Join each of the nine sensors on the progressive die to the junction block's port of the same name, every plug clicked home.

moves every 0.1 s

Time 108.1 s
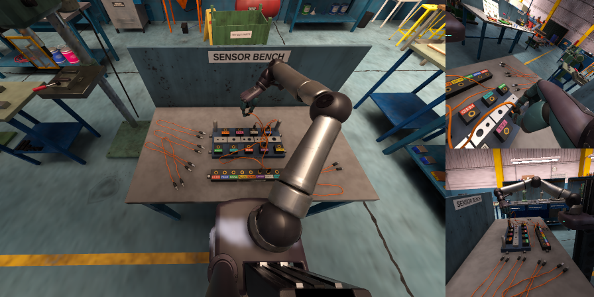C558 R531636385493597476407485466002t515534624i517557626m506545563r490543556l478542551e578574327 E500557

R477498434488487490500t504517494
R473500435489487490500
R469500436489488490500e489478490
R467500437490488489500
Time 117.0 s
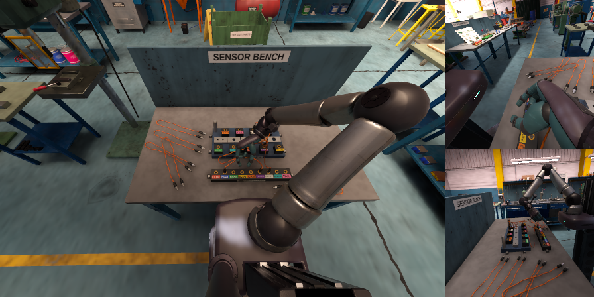C558 R526646321498571430400501504010t515529624i515565625m507543574r490540566l479539559e583550300 E500557

R542500482500524500500
R542500482500525500500
R542499482500524500500
R542499482500524500500
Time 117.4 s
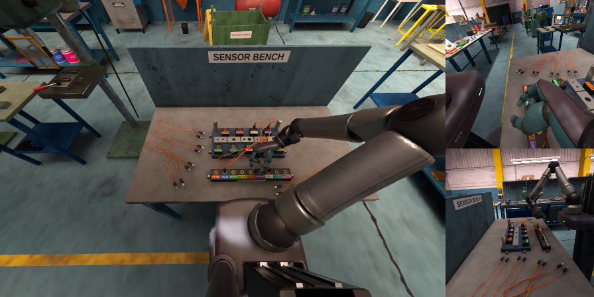C558 R539646316478571434405501533010t515529624i515565625m507543574r490540566l479539559e587545285 E500557

R542500482500524500500
R542500481500525500500
R542501481500525500500
R541503481500524500500
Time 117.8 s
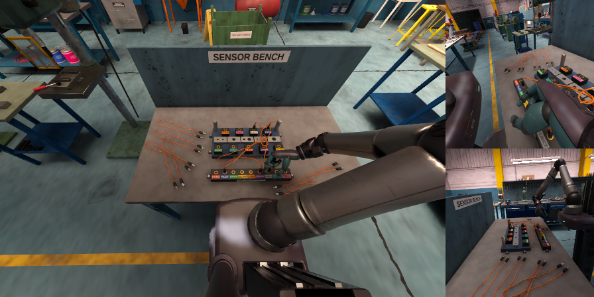C558 R554646310457571445421500561010t515529624i515565625m507543574r490540566l479539559e588542272 E500557

R541507481500524500500e506501469
R539512482500524500500
R537517483500524500500
R532523484500524500500
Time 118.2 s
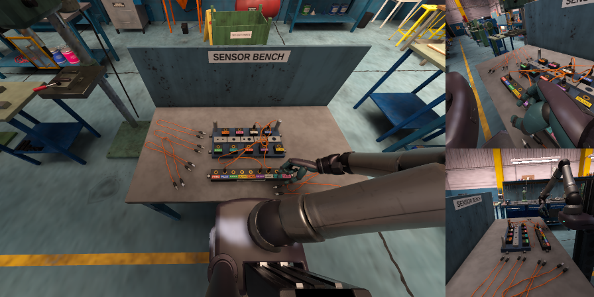C558 R566649305444571457439500579010t515529624i515565625m507543574r490540566l479539559e591543263 E500557

R527530486500525500500
R520535489500525500500
R515538491500524499500
R511538493500523499500
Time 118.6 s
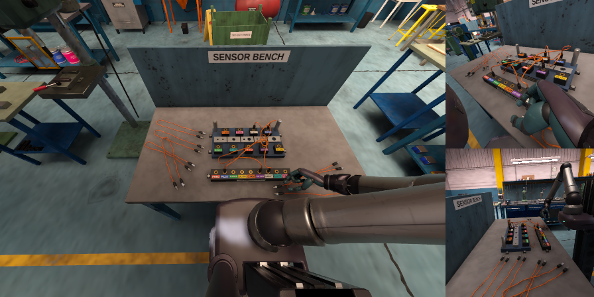C558 R575661301433571477467500594010t515529624i515565625m507543574r490540566l479539559e598548256 E500557

R508537494500522499500
R506534494500519500500e519522487
R505531495500516499500e517520492
R504528497500511499500
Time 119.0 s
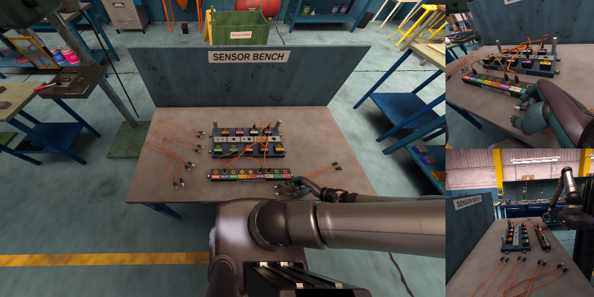C558 R577671300430571492488500599010t515529624i515565625m507543574r490540566l479539559e605556251 E500557

R502525499
R501519499500503500500
R500511500
hold
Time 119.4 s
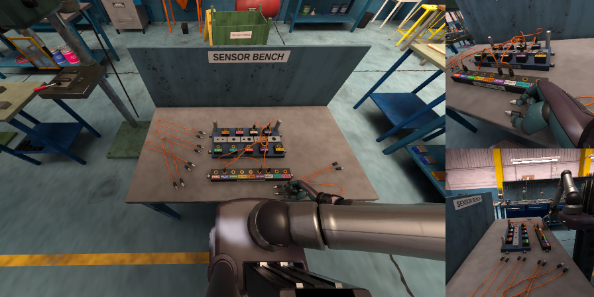C558 R578680300430571497496500600010t515529624i515565625m507543574r490540566l479539559e609562249 E500557

R499501500
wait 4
R498500501
hold
hold
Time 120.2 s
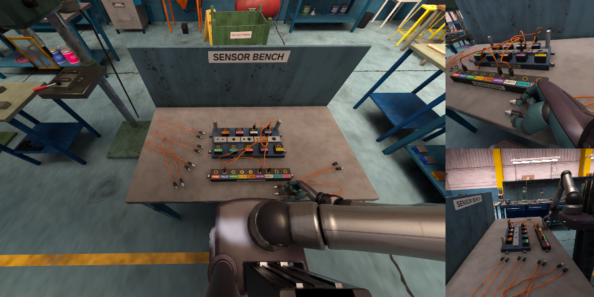C558 R578680300430571497496500600010t515529624i515565625m507543574r490540566l479539559e610562249 E500557

hold
R496505499
R494510499
R493515499
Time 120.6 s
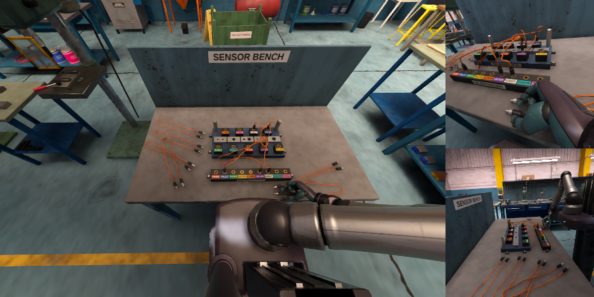C558 R577682300430571497496500600010t515529624i515565625m507543574r490540566l479539559e611564249 E500557

R494516500
R495514500
R496511500
hold
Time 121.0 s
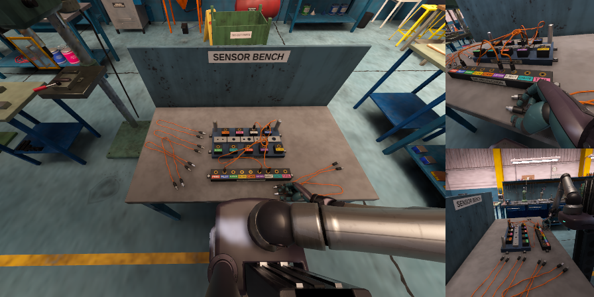C558 R575686300430571497496500600010t515529624i515565625m507543574r490540566l479539559e614569248 E500557

hold
R499501500
Rt499505499i500494499
Rt500513496i501487496m500500497r500500497l500500498
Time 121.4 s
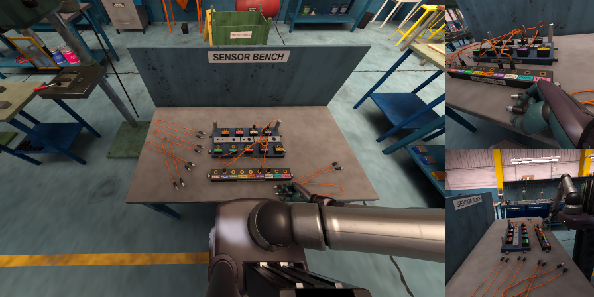C558 R575687300430571497496500600007t516531624i516562625m507543574r490540566l479539559e614569248 E500557

Rt501521493i503480493
Rt500515495i502487495m500500497r500500497l501500497
Rt501512497i502489497m500500497r500500497
Rm500500497r500500497l501501498
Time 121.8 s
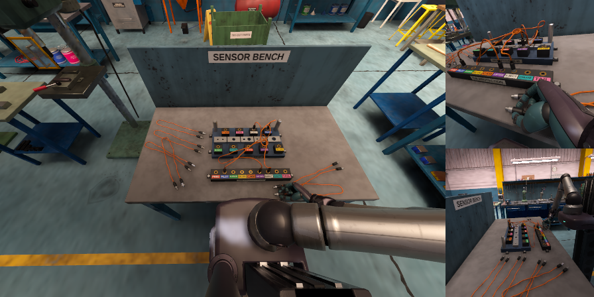C558 R575687300430571497496500600001t516535623i516559624m507543570r490540562l479539556e614569248 E500557

Ri502488496m500500497r500500497l500500498
R499501501t500513496i502487495m500500497r500500497l500500498
R499501502
R499500503m500500497r500501497l500501498
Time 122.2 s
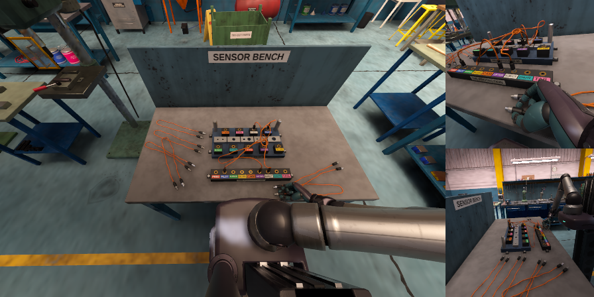C558 R575687300430571497496500600001t516535623i516559624m507543567r490540559l479540554e614569248 E500557

hold
hold
R499498501m500501498r499501499l500501498
R499495501
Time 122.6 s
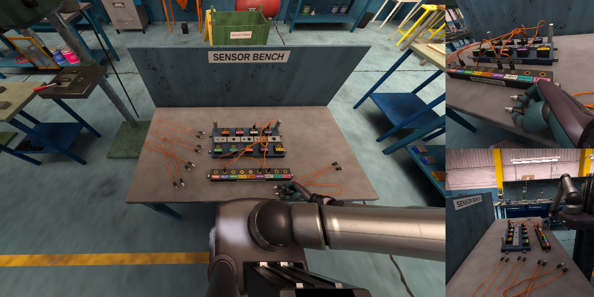C558 R575687301430571497496500600001t516535623i516559624m507544564r490541557l479541552e614569249 E500557

R499491501t500511497i501489497r500501499
R499488500t500506499i500494499m500501499r500501499
R499487500t500504499i500495499r500502499
R499487500i501495498r500501500
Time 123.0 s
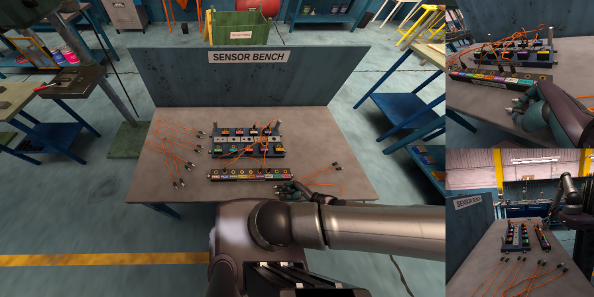C558 R575683301430571497496500600003t515535624i516560625m507545562r490543556l478542551e612566249 E500557

R499489500m500500501l500500501
R499493500500499501500t500506498i501493498
hold
hold
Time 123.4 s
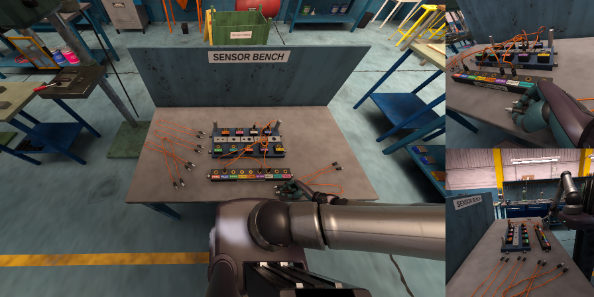C558 R575681301429571497495500600003t515534624i516560625m507545563r490543556l478542551e610563249 E500557

R499500500500500500500
hold
R499498500
R500488501500500499500
R501476502500499497500
R502460505501496493500
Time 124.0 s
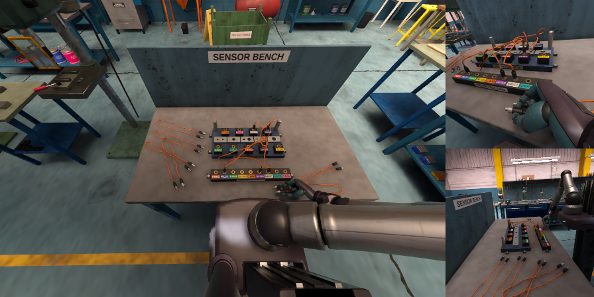C558 R575679301430571497495500600003t515534624i516560625m507545563r490543556l478542551e608560249 E500557

R503449508501493489500
R505440511502490486500e434440517
R506436513502489484500e422441524
R508434517503489483500t501508498i501492497e419450522
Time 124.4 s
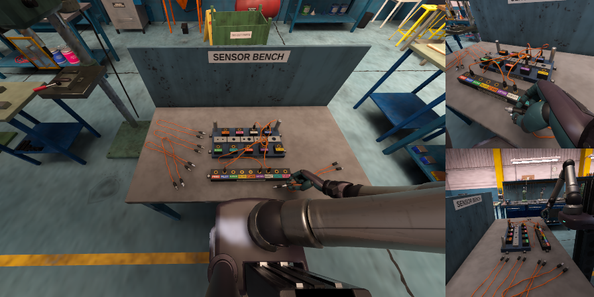C558 R578660304442581492485500599003t515534624i516560625m507545563r490543556l478542551e588541254 E500557

R512437522504489483500t502510498i502490497
R519444530505489483500t502512497i502488496
R526454538505489484500t501513496i502487496l500500499
R533468546506489484500t501514495i502485495m500500499
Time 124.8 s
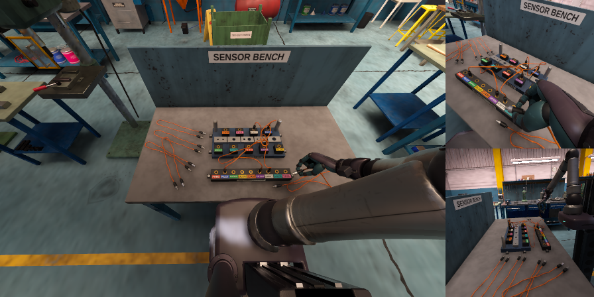C558 R584641313461592490473499596002t516535624i516559625m507545563r490543556l478542551e567530259 E500557

R535480551506489484500t501515495i502484494
R533490555507489484500i503484494
R525496559507489484500
R507499560508489484500
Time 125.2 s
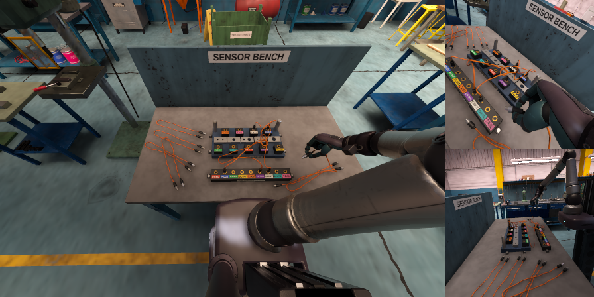C558 R596636331480598492460499592002t516535624i516559625m507545562r490543556l478542551e571532263 E500557

R487499559509489484500
R467499553510489484500t502516494
R453499546510489485500
R444500540510489485500
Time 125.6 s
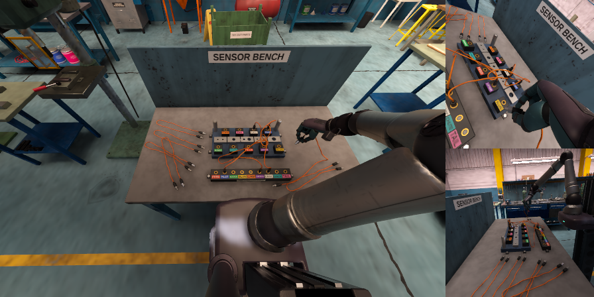C558 R589636350498600501448498586001t516536624i516558625m507545562r490543556l478542551e571532268 E500557

R441500537511489485500
R440500536511489486500
R440500535512489486500e493499507
R440500535512489487500e498501510
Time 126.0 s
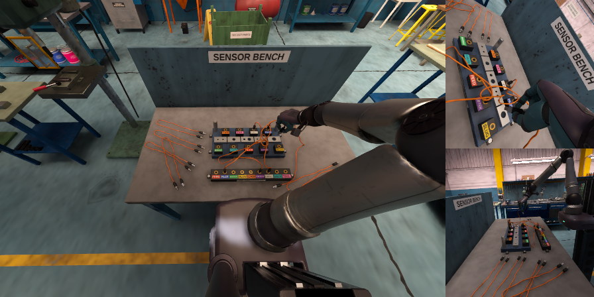C558 R573636362512599512439498579001t516536624i517558625m507545562r490543556l478542551e566531270 E500557

R441500535513489487500
R441499535513489488500
R441501535513489488500
R442503535514489489500
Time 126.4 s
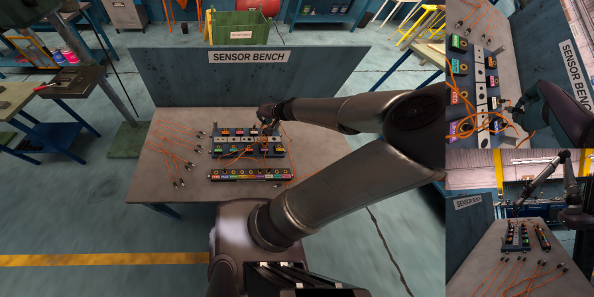C558 R551636376526592530428498569001t516536624i517558625m507545562r490543556l478542551e565532276 E500557

R443508534514489489500
R447520532515489490500
R454533527515489490500
R467546519515490491500
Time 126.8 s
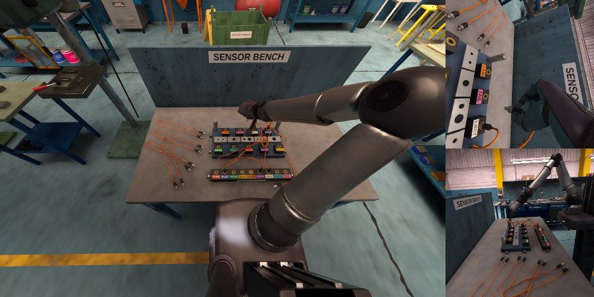C558 R533642388532582548419497559001t516536624i516558625m507545562r490543556l478542551e569538292 E500557

R479553511514490492500
R488550505511492494500
R493542502508494496500t502513496i501487495e530549538
R496532500505497498500t502508498i501492497e519537527
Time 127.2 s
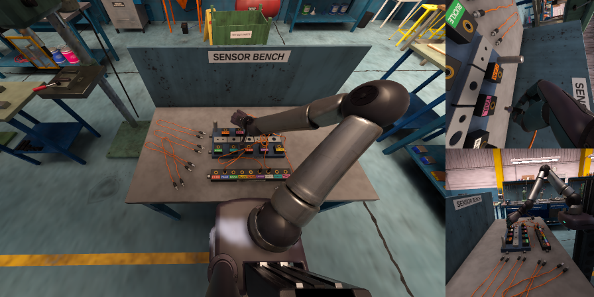C558 R527658392533572561413497550001t516536624i516558625m507545562r490543556l478542551e581555309 E500557

R498524499t502506498i501493498e513527518
R500514499t501507498i501494498m500500501l501500501e506515510
R500506499e503507505
Re501502501
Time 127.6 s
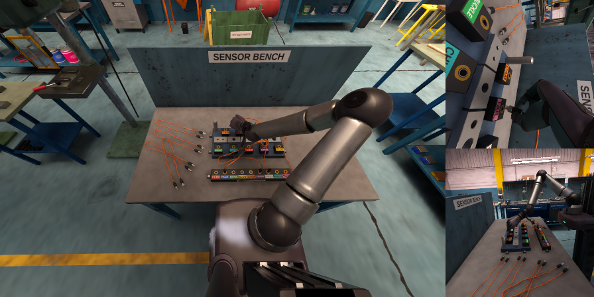C558 R527664392533570563413497549002t517535624i516559625m507545563r490543556l478542551e584562314 E500557

hold
hold
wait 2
R501499499
R501499498
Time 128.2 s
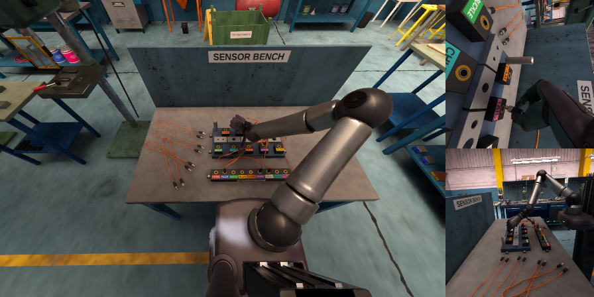C558 R527664392533571563413497549002t517535624i516559625m507545563r490543556l478542551e584562314 E500557

hold
R501499498
Rt499507498i501493498
hold
